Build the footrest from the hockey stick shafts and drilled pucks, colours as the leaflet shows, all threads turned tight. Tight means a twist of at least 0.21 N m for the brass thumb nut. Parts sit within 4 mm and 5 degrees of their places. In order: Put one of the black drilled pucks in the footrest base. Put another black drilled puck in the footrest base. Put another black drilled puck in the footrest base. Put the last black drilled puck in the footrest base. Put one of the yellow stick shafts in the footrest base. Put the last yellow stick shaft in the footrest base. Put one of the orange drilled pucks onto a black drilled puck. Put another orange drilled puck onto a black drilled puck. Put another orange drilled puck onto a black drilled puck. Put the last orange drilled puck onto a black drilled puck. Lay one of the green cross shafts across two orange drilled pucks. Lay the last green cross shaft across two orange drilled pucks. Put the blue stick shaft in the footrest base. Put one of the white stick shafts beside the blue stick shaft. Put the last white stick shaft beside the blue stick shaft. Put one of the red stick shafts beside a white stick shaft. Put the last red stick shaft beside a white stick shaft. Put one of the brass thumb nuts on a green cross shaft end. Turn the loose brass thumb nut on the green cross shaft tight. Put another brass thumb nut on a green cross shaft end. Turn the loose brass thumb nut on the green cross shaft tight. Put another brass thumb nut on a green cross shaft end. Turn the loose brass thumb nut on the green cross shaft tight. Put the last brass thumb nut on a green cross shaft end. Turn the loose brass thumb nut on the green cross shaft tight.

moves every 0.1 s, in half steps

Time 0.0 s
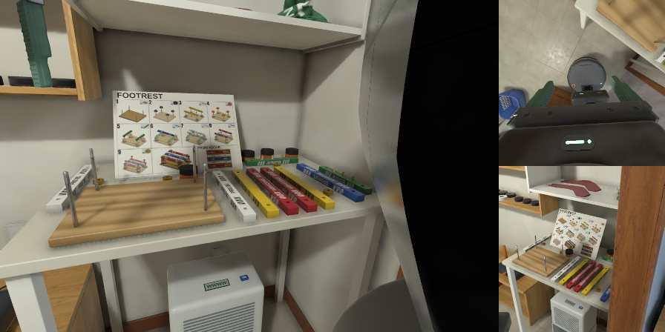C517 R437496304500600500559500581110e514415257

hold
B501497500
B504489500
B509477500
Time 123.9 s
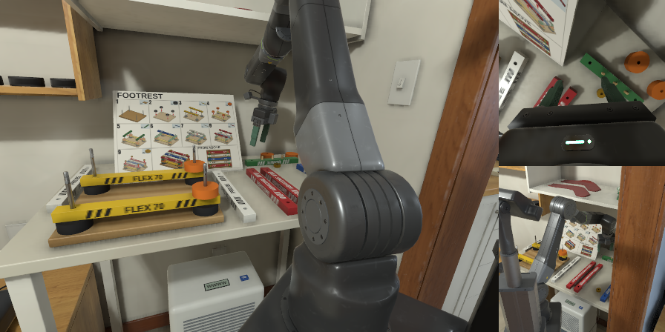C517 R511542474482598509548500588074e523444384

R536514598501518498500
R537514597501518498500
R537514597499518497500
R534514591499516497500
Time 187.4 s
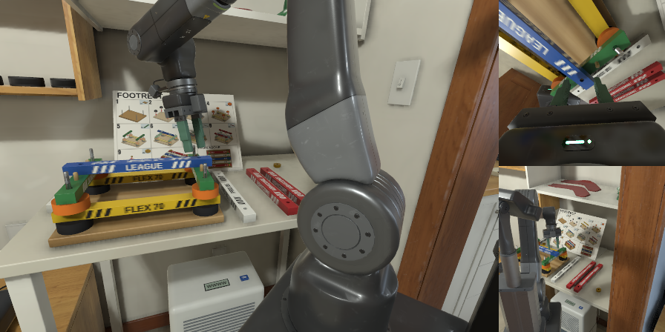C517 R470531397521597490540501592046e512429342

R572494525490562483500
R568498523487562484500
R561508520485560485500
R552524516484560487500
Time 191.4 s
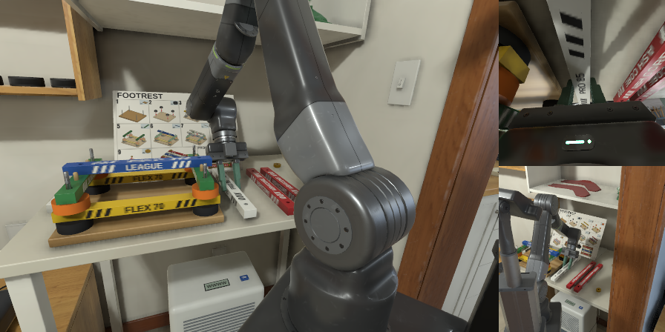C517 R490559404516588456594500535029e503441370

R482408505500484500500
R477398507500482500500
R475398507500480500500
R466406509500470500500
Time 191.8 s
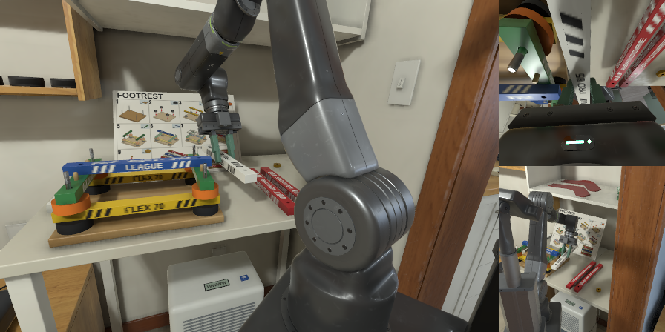C517 R485538406522588459588500548029e507435361

R451416512500458500500
R434436511500444500500
R420460509501434498500
R415484500501428498500
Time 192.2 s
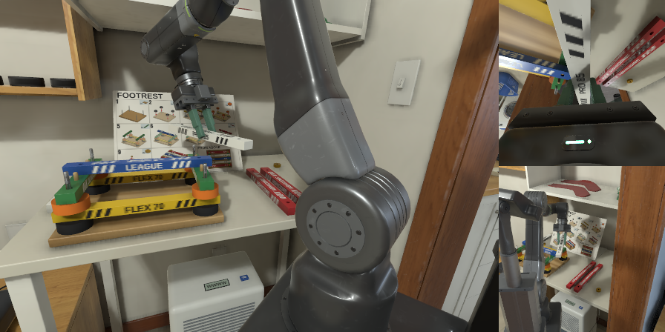C517 R471524409537588471562500579029e500436357

R414500491500424500500
R417506481499424502500
R417510470499426502500
R421514461500426500500
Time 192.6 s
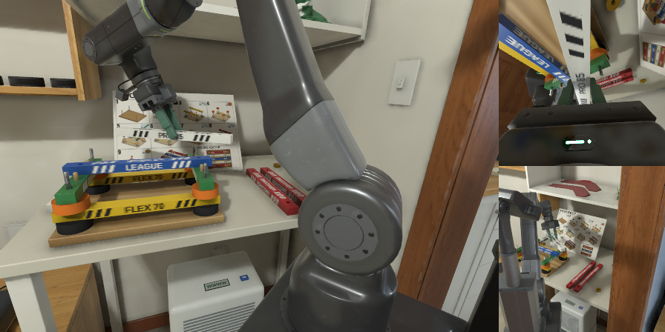C517 R452525405547588496508500600029e490439351

R426520455500430500500
R447526462500450500500
R470526474499470502500
R490516489499486502500
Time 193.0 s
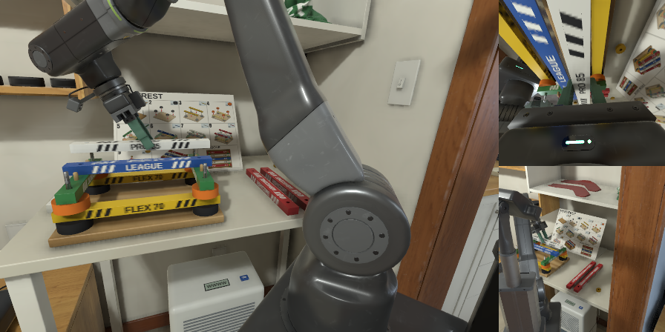C517 R440531397545588515469500595029e484440344

hold
R502498501
hold
hold
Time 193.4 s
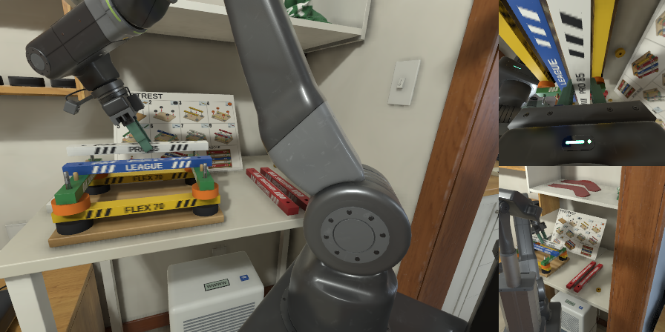C517 R440531397545588515467500594029e484440344

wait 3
R504498500
hold
R502498501
hold
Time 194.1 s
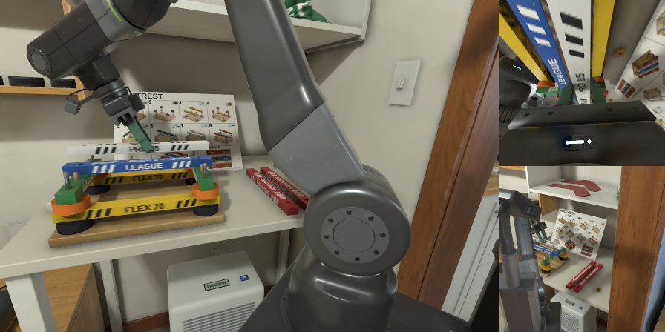C517 R440531397544588515467500594029e484440344

R501502498
R501506498
R500508500
R500512500
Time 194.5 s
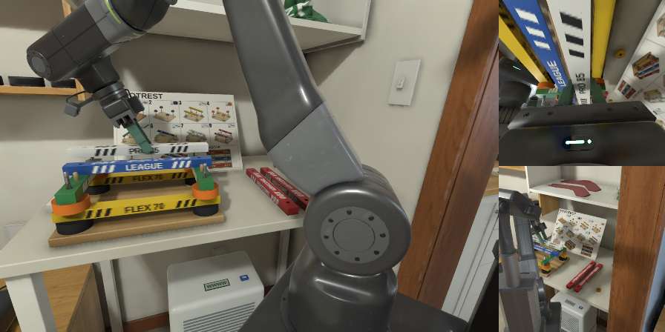C517 R440533397545588515467500594029e484440344

R501520498
R503532499
R503530499
hold
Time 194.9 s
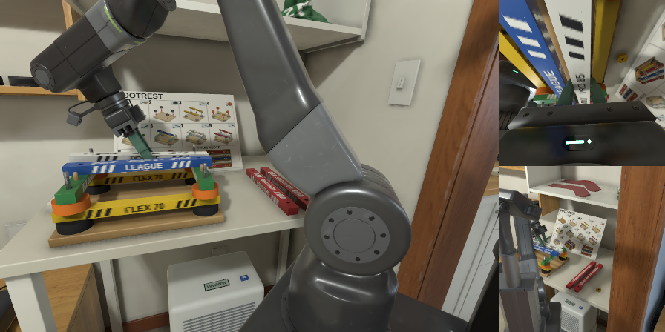C517 R440538397545588515467500594030e481442345

R501504498
hold
hold
R503500499499500502510
R503500499499500502508
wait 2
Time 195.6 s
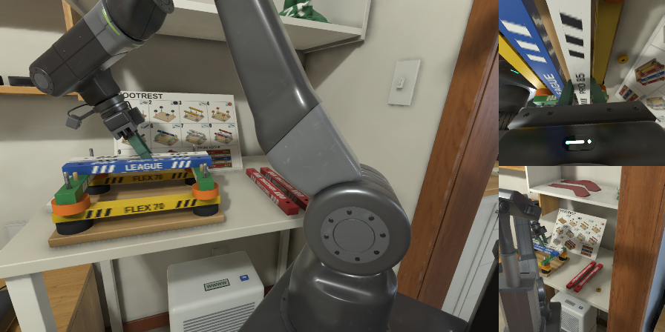C517 R439539397545588516467500594032e481442345

hold
hold
R502480501
R502450501
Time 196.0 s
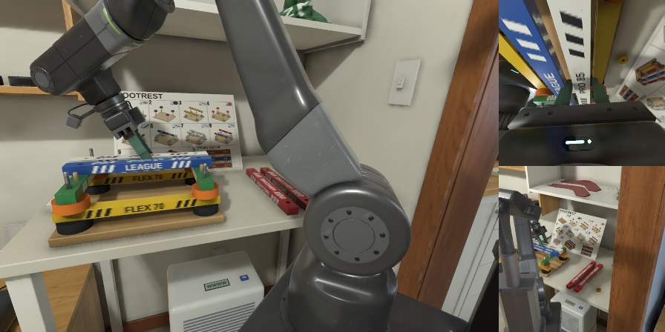C517 R439538397545588515467500594037e482442345

R485440500500512504500
R456456501498536510500
R433478504498554514500
R421492505498562519500
